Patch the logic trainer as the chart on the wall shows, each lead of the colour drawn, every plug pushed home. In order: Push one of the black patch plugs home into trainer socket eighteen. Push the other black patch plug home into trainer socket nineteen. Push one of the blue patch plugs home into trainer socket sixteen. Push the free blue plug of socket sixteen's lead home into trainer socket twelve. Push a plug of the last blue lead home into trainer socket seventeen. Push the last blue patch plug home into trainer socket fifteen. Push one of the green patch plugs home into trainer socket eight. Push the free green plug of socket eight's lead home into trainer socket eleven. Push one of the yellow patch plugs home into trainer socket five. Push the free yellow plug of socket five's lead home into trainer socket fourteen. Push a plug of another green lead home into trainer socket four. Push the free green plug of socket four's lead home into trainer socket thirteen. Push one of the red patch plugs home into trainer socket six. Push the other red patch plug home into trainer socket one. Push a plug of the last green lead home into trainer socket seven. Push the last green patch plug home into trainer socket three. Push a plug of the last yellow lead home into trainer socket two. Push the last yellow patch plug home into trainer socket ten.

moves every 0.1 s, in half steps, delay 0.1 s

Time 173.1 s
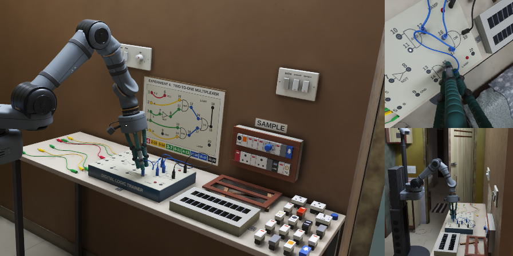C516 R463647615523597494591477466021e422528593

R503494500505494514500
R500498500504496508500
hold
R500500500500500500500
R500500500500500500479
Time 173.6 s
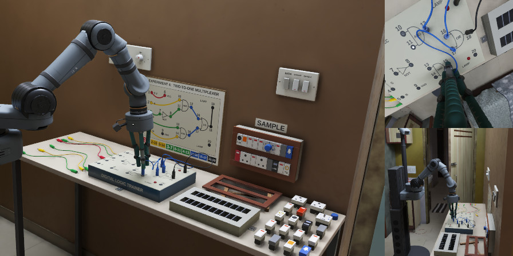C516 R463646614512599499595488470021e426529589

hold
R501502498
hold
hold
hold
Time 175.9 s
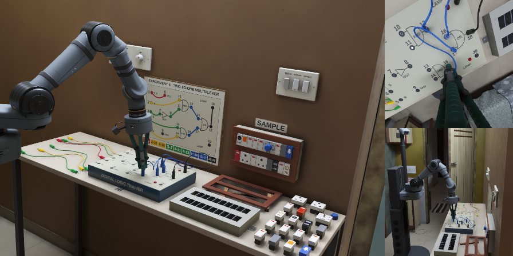C516 R463648614514599500594487470006e427530591

hold
R501538498
R500524500
R500510500498500503516
R500504500
R500502500
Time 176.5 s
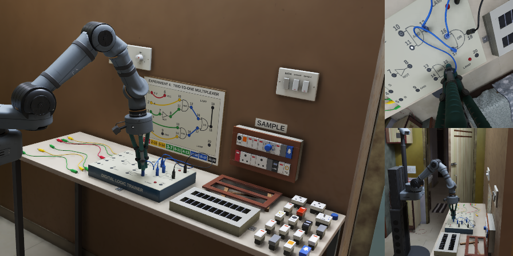C516 R463648615512599499595488470013e426530590

R500500500
hold
hold
R500500500
R497492500
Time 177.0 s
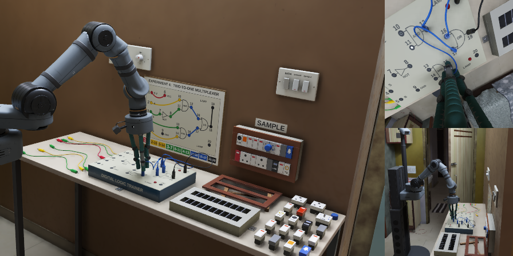C516 R463648615512599499595488470022e426530590

R493480502500500500503
R489468502
R489458502
R488440503
R485426506496496499500
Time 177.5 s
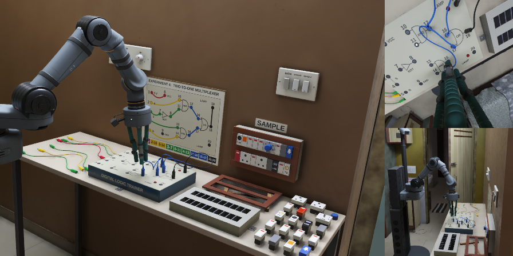C516 R461638615512599499595488470025e421523587

R464428518490490497500
R440442533484484495500
R422472547477480490500
R415500554473476490500
R412518554473476490500
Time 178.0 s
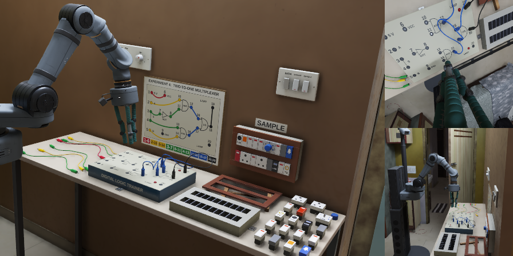C516 R445626624520597486597478488025e406518596

R415526554474476491500
R416530552477478490500
R416534552479478492500e444536585
R416538552479478492500e439544584
R418540549479480492500
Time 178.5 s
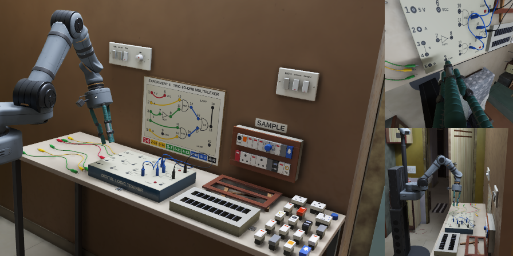C516 R422634639533590471594470514025e390526620

R420542550480480493500
R420546550483480492500
R424550545483482492500
R429552542483482492500
R441554536485484494500
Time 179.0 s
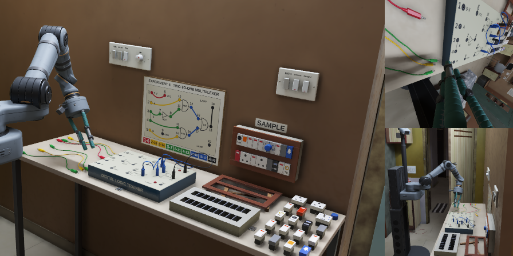C516 R401647652546580462587467536025e370543642

R455550526488486496500
R471536516493490500500
R484522508496494499500
R494510505
hold
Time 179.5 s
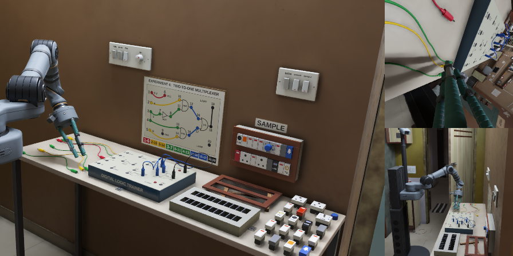C516 R394656657551576460583468546025e361554650

R500500500
hold
hold
R502500497498500503500
R504502491495502506500
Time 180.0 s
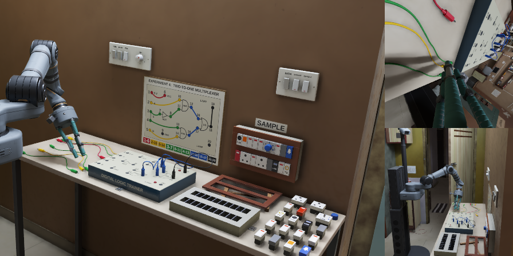C516 R394656657550576460583469546025e361553650

R510502480492502511500
R513504472487502518500
R519504464483504522500
R521506458481506526500
R519506462480504523500
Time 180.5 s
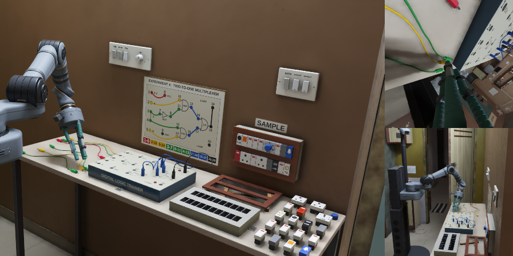C516 R398657648535578448588490546025e372554650

R515504466483504520500
R510506477488502513500
R506512485493502510500
R503516492
R504518498
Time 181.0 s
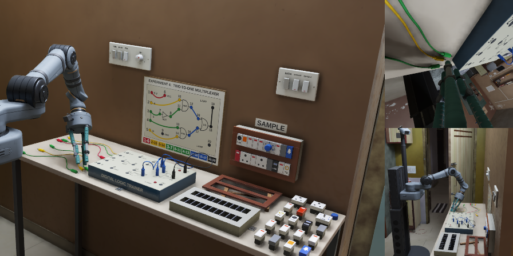C516 R400659642525576440590505544025e378557650

R502516504500500500500
R504510508
R508506513
R508502516
R508502519
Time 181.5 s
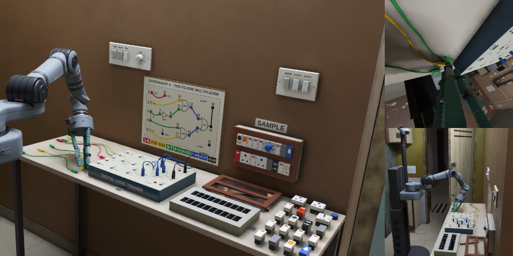C516 R402662644525576439590506544024e379560652

R510500517
R508494513
R504486511
R499480512504498495500
R493476512506496492500
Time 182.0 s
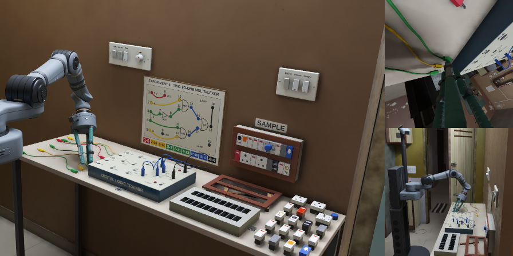C516 R404660648525576440590505544025e380562652

R487482520512492487500
R483490530517490480500
R480494533520488477500
R478494536521488476500
R482494534518488479500
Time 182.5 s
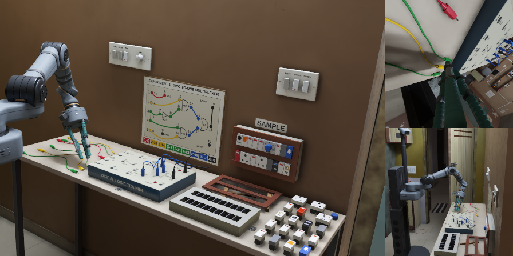C516 R399656656545578456584481551025e367554651

R485494526515490484500
R490496517511494488500
R494498511508496493500
R498500506502498497500
hold
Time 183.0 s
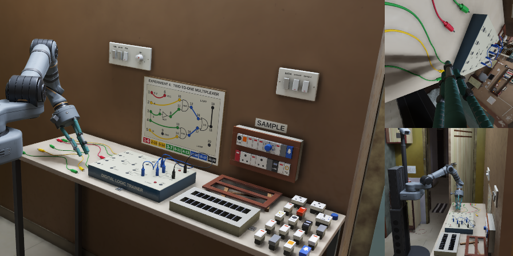C516 R397655661555576466578468554025e361553650

hold
hold
R504502495500502500500
R507504490500506500500
R515508484500514500500
R522512477500520500500
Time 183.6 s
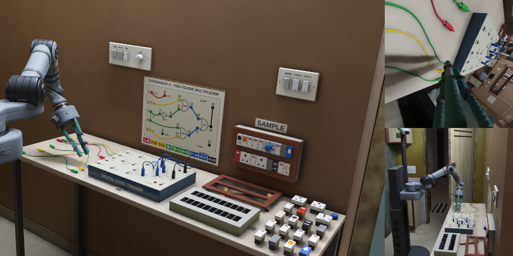C516 R398656660554576464580468551025e363554650

R526516472502524501500
R528518469502526501500
R523518472500524500500
R517518480500518500500
R508520489500510500500
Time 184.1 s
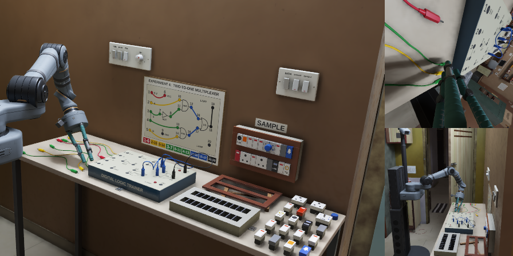C516 R404660653545577454588468534025e370557651

R504520495
R501520498
R502516501
R500510500
hold
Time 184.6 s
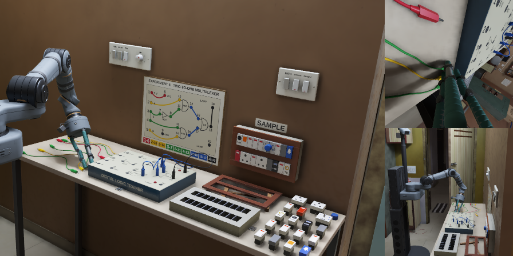C516 R405665651543576452590468530025e372561652

R500502500500500500497
hold
hold
hold
hold
R500502500502500501490
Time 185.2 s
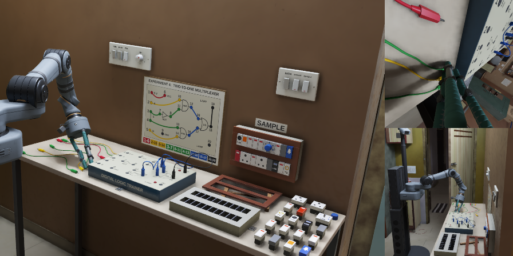C516 R405665651543576452590468530022e372561652

R500504500500500500490
R500502500500500500481
hold
hold
hold
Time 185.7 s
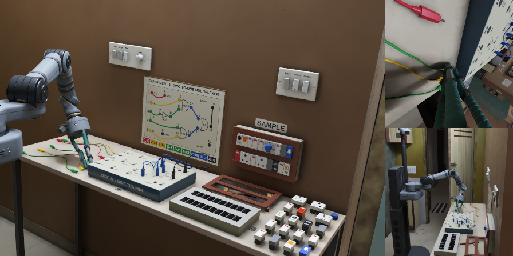C516 R405665651543577453590468530016e372561652

hold
R500490500
R501478498
R504466498506502502500
R510458497511504506500
